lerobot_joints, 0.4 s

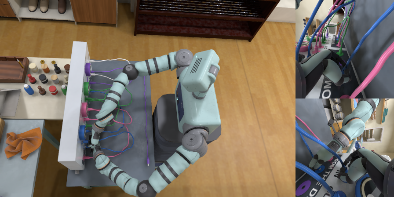R joints 83 12 -72 64 -133 45 143, 575 162 163, 57 0 -82, 0 100 0, 2, tips 15 27 91, 15 48 92, 5 36 62. L joints 63 55 -86 80 -19 16 42, 576 161 47, 58 -17 -80, 0 98 -21, 3, tips 15 -27 91, 15 -48 92, 6 -37 62. Torso joints 281. Base. Camera 413 462 1382, -13 -42 -90, -99 4 12
{"right_j1.pos": 82.8, "right_j2.pos": 11.6, "right_j3.pos": -71.7, "right_j4.pos": 64.2, "right_j5.pos": -132.7, "right_j6.pos": 45.2, "right_j7.pos": 143.0, "right_grip.pos": 3, "right_thumb_x.pos": 14.8, "right_thumb_y.pos": 27.3, "right_thumb_z.pos": 90.8, "right_index_x.pos": 15.3, "right_index_y.pos": 47.6, "right_index_z.pos": 92.3, "right_middle_x.pos": 5.3, "right_middle_y.pos": 36.3, "right_middle_z.pos": 61.9, "left_j1.pos": 63.4, "left_j2.pos": 54.7, "left_j3.pos": -85.6, "left_j4.pos": 79.8, "left_j5.pos": -18.6, "left_j6.pos": 16.5, "left_j7.pos": 41.8, "left_grip.pos": 4, "left_thumb_x.pos": 14.8, "left_thumb_y.pos": -27.2, "left_thumb_z.pos": 90.6, "left_index_x.pos": 15.2, "left_index_y.pos": -48.5, "left_index_z.pos": 92.0, "left_middle_x.pos": 5.6, "left_middle_y.pos": -37.0, "left_middle_z.pos": 61.8, "t1.pos": 281.1, "forward.pos": 0.0, "left.pos": 0.0, "turn_left.pos": 0.0}

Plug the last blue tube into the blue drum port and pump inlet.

{"right_j1.pos": 82.8, "right_j2.pos": 11.6, "right_j3.pos": -71.7, "right_j4.pos": 64.1, "right_j5.pos": -132.7, "right_j6.pos": 45.2, "right_j7.pos": 143.0, "right_grip.pos": 0, "right_thumb_x.pos": 15.3, "right_thumb_y.pos": 33.6, "right_thumb_z.pos": 88.0, "right_index_x.pos": 16.8, "right_index_y.pos": 39.6, "right_index_z.pos": 88.4, "right_middle_x.pos": 5.3, "right_middle_y.pos": 36.3, "right_middle_z.pos": 59.9, "left_j1.pos": 63.4, "left_j2.pos": 54.7, "left_j3.pos": -85.7, "left_j4.pos": 79.9, "left_j5.pos": -18.5, "left_j6.pos": 16.4, "left_j7.pos": 41.9, "left_grip.pos": 0, "left_thumb_x.pos": 14.8, "left_thumb_y.pos": -30.5, "left_thumb_z.pos": 88.9, "left_index_x.pos": 16.2, "left_index_y.pos": -43.1, "left_index_z.pos": 89.5, "left_middle_x.pos": 4.8, "left_middle_y.pos": -37.0, "left_middle_z.pos": 61.2, "t1.pos": 281.1, "forward.pos": 0.0, "left.pos": -0.1, "turn_left.pos": 0.0}
